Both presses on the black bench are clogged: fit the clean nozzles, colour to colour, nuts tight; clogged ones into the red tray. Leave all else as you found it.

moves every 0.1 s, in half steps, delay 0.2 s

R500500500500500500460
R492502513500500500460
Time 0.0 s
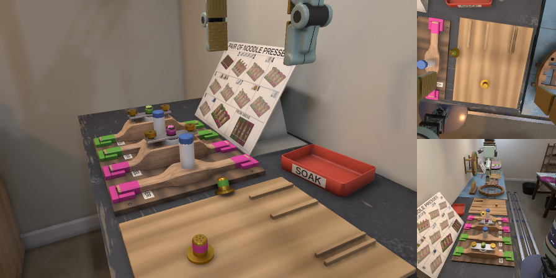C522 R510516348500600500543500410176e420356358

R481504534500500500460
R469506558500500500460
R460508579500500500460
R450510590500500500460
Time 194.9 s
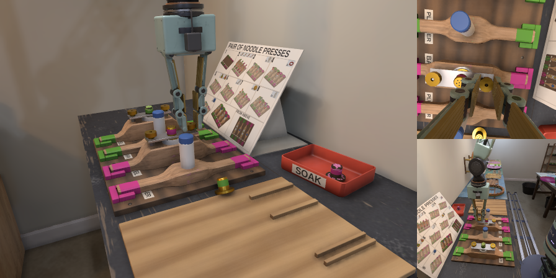C522 R484562425500600500597500524025e436371406

R500500500500578500500
R500500500500576500500
R500500500500576500500
R500500500500578500500
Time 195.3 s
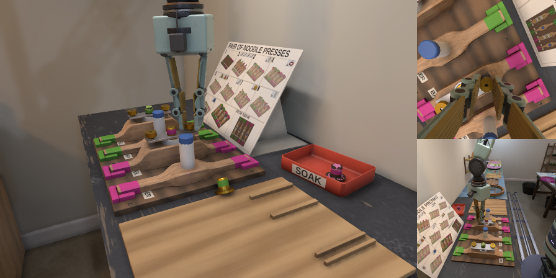C522 R484562425500600500593500464025e436371406

R500500500500578500500
R500500500500576500500
R500500500500576500500
R500500500500578500500
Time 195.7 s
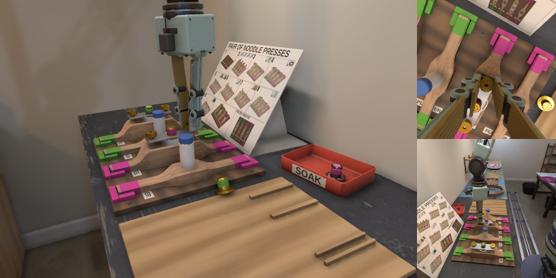C522 R484562425500600500556500417025e436371406

R500500500500580500500
R500500500500580500500
R500500500500578500500
R500500500500576500500
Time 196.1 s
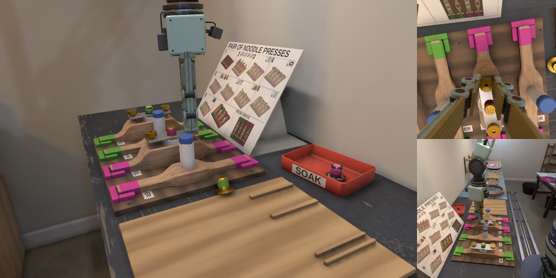C522 R484562425500600500499500400025e436371406

R500500500500578500500
R500500500500578500500
R500500500500576500500
R500500500500576500500
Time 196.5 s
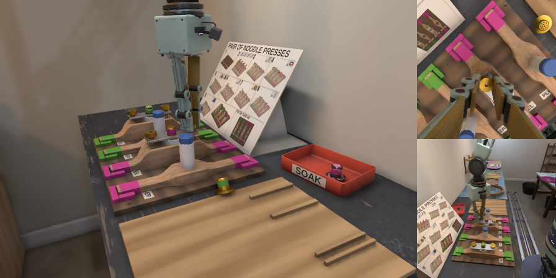C522 R484562425500600500442500419025e436372406

R500500500500578500500
R500500500500578500500
R500500500500578500500
R500500500500578500500
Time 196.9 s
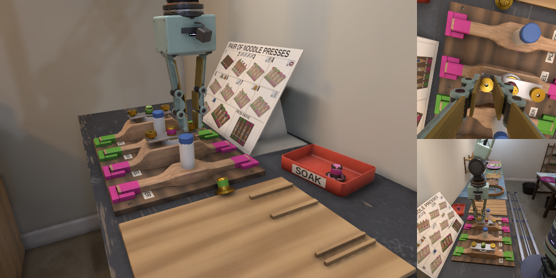C522 R484562425500600500406500465025e436372406

R500500500500580500500
R500500500500578500500
R500500500500572500500
R500500500500564500510
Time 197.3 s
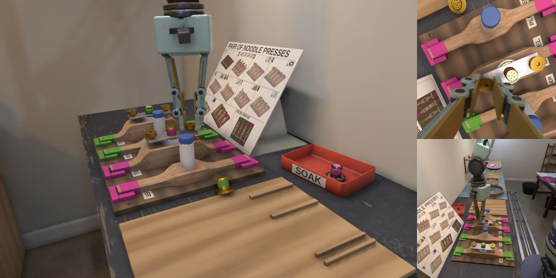C522 R484562425500600500403500526025e436372406

R500500500500544500500
R500500500500518500500
hold
R500500500500498500500
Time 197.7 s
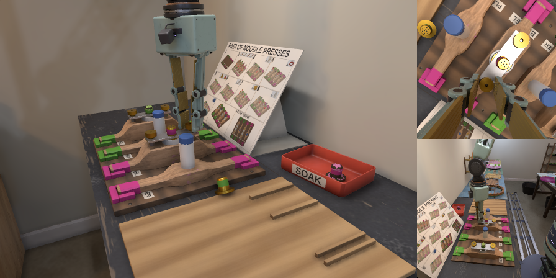C522 R484562425500600500421500562035e436372406

R500500500500480500500
R500500500500454500500
R500500500500436500500
R500500500500426500500
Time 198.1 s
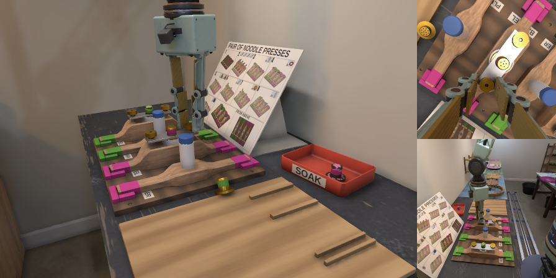C522 R484562425500600500415500553035e436372406

R500500500500422500500
R500500500500422500500
R500500500500424500500
R500500500500424500500
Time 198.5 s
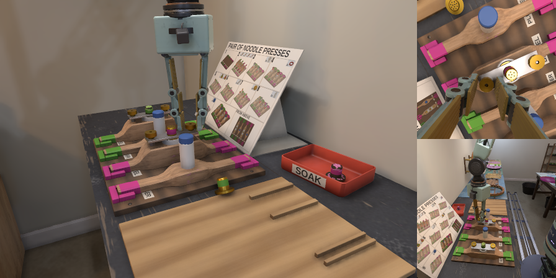C522 R484562425500600500400500499035e436372406

R500500500500422500500
R500500500500420500500
R500500500500420500500
R500500500500422500500
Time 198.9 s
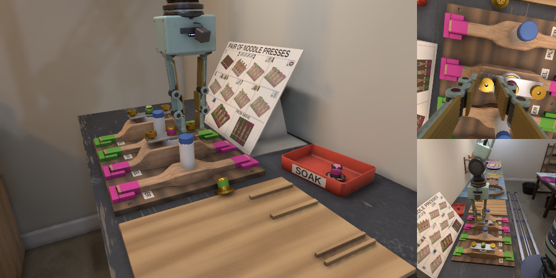C522 R484562425500600500418500442035e436372406

R500500500500424500500
R500500500500424500500
R500500500500424500500
R500500500500424500500
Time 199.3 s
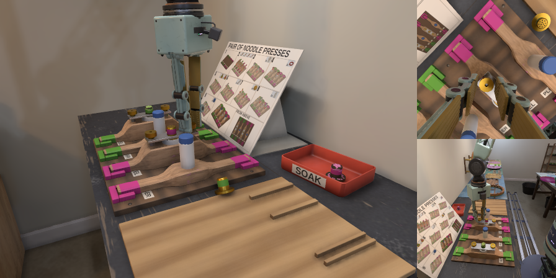C522 R484562425500600500466500406035e436372406

R500500500500422500500
R500500500500422500500
R500500500500424500500
R500500500500422500500
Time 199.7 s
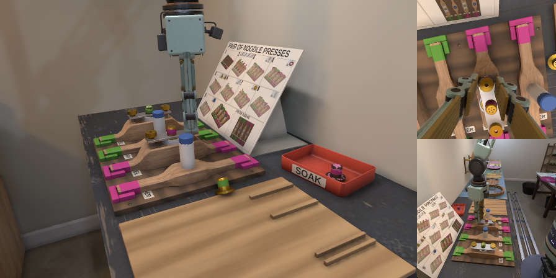C522 R484562425500600500525500403035e436372406

R500500500500420500500
R500500500500420500500
R500500500500422500500
R500500500500424500500
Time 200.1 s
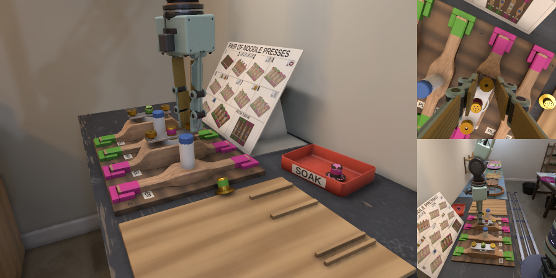C522 R484562425500600500576500435035e436372405

R500500500500424500500
R500500500500422500500
R500500500500422500500
R500500500500424500500
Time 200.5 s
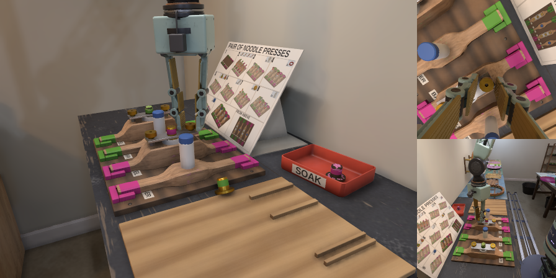C522 R484562425500600500599500490035e436372405

R500500500500424498500
R500500500500422498500
R500500500500420500500
R500500500500420500500
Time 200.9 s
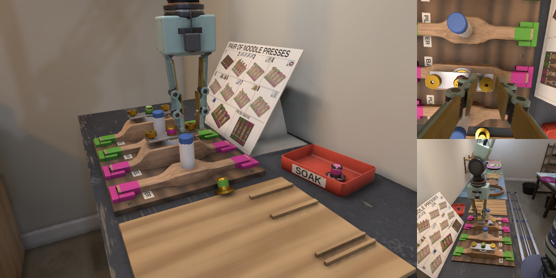C522 R484562425500600500588500548035e436372406

R500500500500422500500
R500500500500424500500
R500500500500424500500
R500500500500426500500
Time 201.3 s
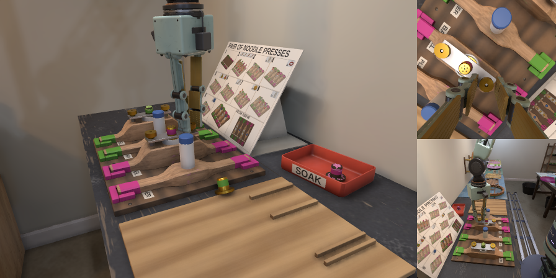C522 R484562425500600500544500590035e436372406

R500500500500432500500
R500500500500450500500
R500500500500476500500
hold
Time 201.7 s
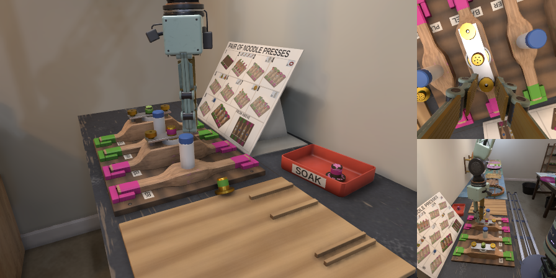C522 R484562425500600500492500600035e436372406

R500500500
R500498500500502500481
R500500500
hold
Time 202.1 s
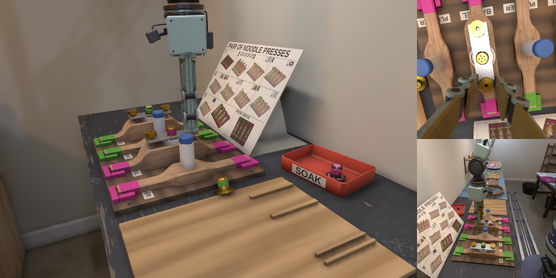C522 R484562425500600500486500599035e436372406

hold
hold
hold
hold
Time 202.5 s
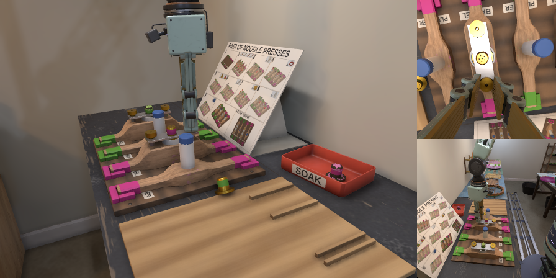C522 R484562425500600500486500599025e436372406

hold
R500500500500526500500
R500500500500552500500
R500500500500566500500
R500500500500574500500
R500500500500578500500
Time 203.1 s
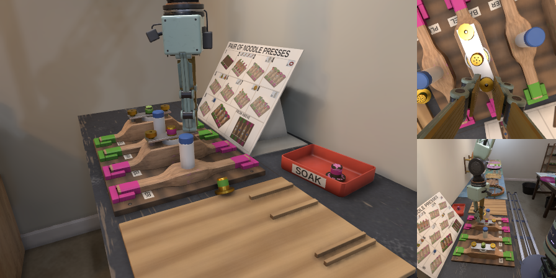C522 R484562425500600500519500598025e436372406

R500500500500578500500
R500500500500576500500
R500500500500576500500
R500500500500578500500
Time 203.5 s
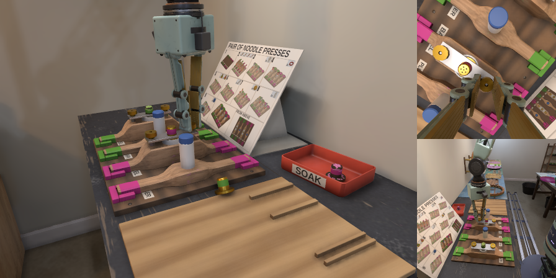C522 R484562425500600500571500570025e436372406

R500500500500578500500
R500500500500578500500
R500500500500576500500
R500500500500576500500
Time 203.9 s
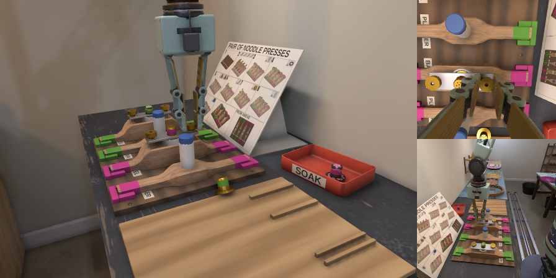C522 R484562425500600500599500517025e436372406

R500500500500578500500
R500500500500578500500
R500500500500578500500
R500500500500578500500
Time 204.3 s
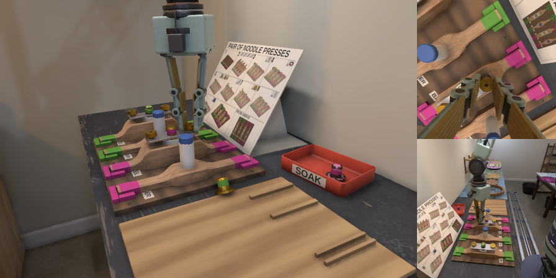C522 R484562425500600500591500458025e436372406

R500500500500578500500
R500500500500576500500
R500500500500576500500
R500500500500578500500
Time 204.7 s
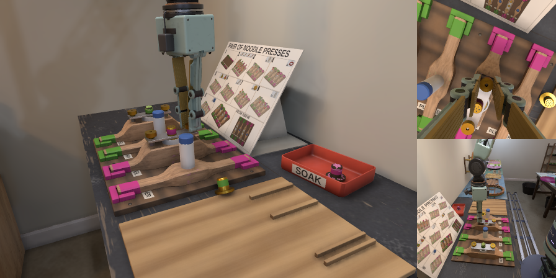C522 R484562425500600500551500414025e436372406

R500500500500578500500
R500500500500578500500
R500500500500578500500
R500500500500578500500
